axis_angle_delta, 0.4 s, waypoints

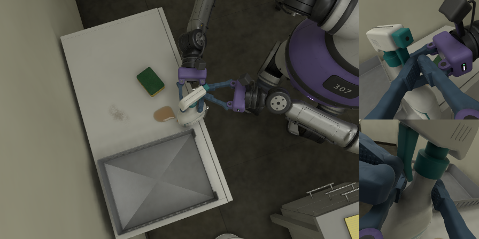R 456 -414 176, 90 42 -13, 42 -91 -1, 36. L 404 -396 214, 26 -94 -21, -96 -26 0, 0. Camera 683 -347 1046, -20 -9 -98, -44 90 0

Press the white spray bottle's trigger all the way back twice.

right position: -0.2 0.2 -0.3; rotation: -0.82 0.34 0.47 0.6; gripper: 0.0
left position: -0.6 0.5 0.1; rotation: 0.01 -0.29 0.96 0.5
